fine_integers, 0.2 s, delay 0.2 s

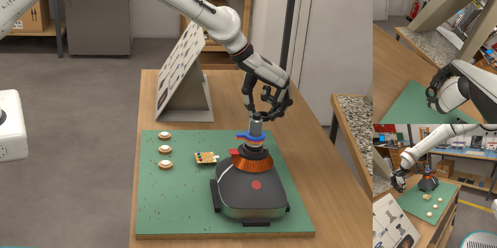R 830 -129 121, 0 1 -100, 95 -30 0, 33, tips 22 39 177, 34 95 178, 9 92 178, -14 60 80, -31 59 73. Base. Camera 173 -1197 720, 33 82 -46, 93 -35 3
83007,-12863,12114,-25290,-18599,-85,3339,2190,3871,17671,3363,9481,17791,866,9199,17784,-1442,5964,7983,-3120,5929,7259,0,0,0

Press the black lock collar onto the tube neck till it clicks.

79002,-18750,18157,-27635,-14885,199,1843,2209,4881,17464,3304,9083,17714,859,8608,17585,-1435,6150,7893,-3049,5881,7284,1,1,1
